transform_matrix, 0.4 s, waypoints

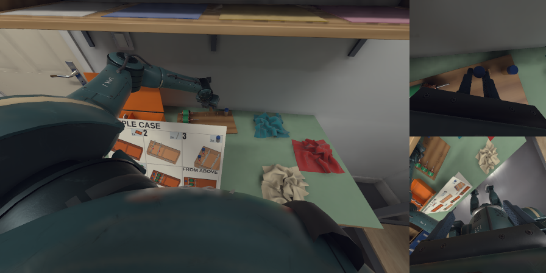R 288 24 601, 0 0 -100, 0 -100 0, 110. L 638 385 81, 52 12 -85, 19 -98 -2, 23. Base. Head 35 50. Camera 93 44 573, 52 37 -77, 57 -82 0
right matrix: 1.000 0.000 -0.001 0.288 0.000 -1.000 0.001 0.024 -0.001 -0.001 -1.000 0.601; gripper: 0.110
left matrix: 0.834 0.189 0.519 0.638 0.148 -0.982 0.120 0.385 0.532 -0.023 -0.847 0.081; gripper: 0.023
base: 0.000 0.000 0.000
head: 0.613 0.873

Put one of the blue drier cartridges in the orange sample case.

right matrix: 1.000 0.000 0.000 0.287 0.000 -1.000 0.000 0.024 0.000 0.000 -1.000 0.602
left matrix: 0.784 0.366 0.501 0.523 0.300 -0.930 0.211 0.440 0.543 -0.015 -0.839 0.115; gripper: 0.017
head: 0.610 0.873
